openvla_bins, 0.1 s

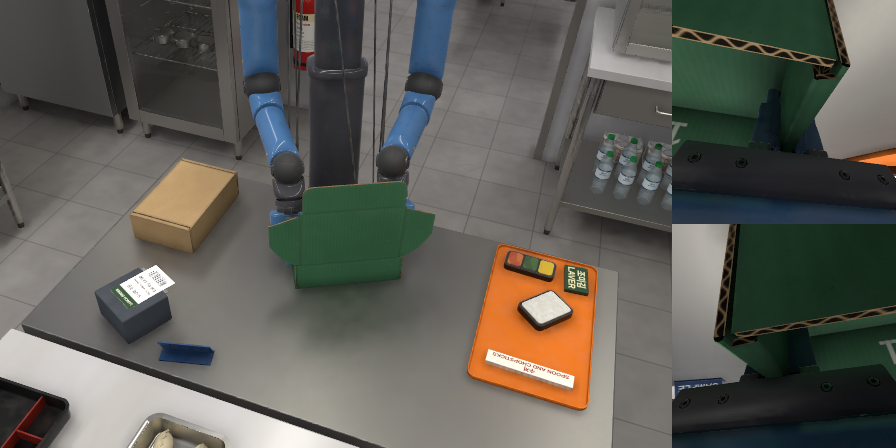R -101 88 1544, 5 98 21, 99 -8 13, 13. L 140 64 1579, 3 94 33, 99 -8 14, 13. Base. Camera 1111, 3 -75 -66

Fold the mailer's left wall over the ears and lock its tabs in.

128 128 128 128 128 128 10 129 129 126 115 128 125 27 128 128 128
